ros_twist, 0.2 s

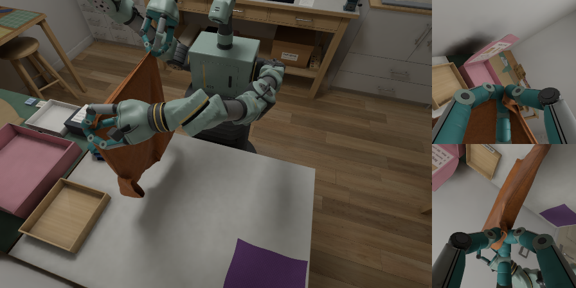R 367 -124 494, 74 -7 -67, 0 99 -10, 0, tips 0 -10 145, 5 3 142, -5 4 143. L 670 -126 496, 28 -94 -20, 0 -21 98, 0, tips 0 9 143, 6 -3 143, -4 -4 142. Base. Camera 886 226 863, -56 -17 -81, -29 96 0

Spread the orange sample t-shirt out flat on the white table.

right_twist: {linear: {x: 0.001, y: -0.049, z: -0.022}, angular: {x: -0.06, y: 0.03, z: 0.00}}
right_gripper: {position: 0.028}
right_thumb: {thumb_x: 0.000, thumb_y: 0.000, thumb_z: 0.000}
right_index: {index_x: 0.000, index_y: 0.000, index_z: 0.000}
right_middle: {middle_x: 0.000, middle_y: 0.000, middle_z: 0.000}
left_twist: {linear: {x: 0.000, y: -0.048, z: -0.015}, angular: {x: 0.02, y: -0.04, z: 0.12}}
left_gripper: {position: 0.023}
left_thumb: {thumb_x: 0.000, thumb_y: 0.000, thumb_z: 0.000}
left_index: {index_x: 0.000, index_y: 0.000, index_z: 0.000}
left_middle: {middle_x: 0.000, middle_y: 0.000, middle_z: 0.000}
cmd_vel: {linear: {x: 0.000, y: 0.000}, angular: {z: 0.00}}
